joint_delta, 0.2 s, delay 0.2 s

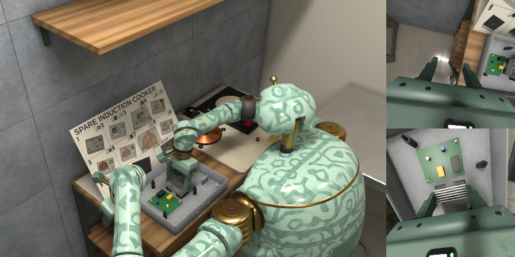R joints 100 1 -86 90 -122 99 -35, 450 111 38, -2 21 -98, 100 6 -1, 70. L joints 95 96 -57 134 -122 110 6, 401 403 153, 37 2 -93, 6 -100 0, 59. Torso joints 220. Base. Camera -297 812 1079, 55 -57 -61, -71 -70 1

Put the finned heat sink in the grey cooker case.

R490499494497495491502490 B500500500
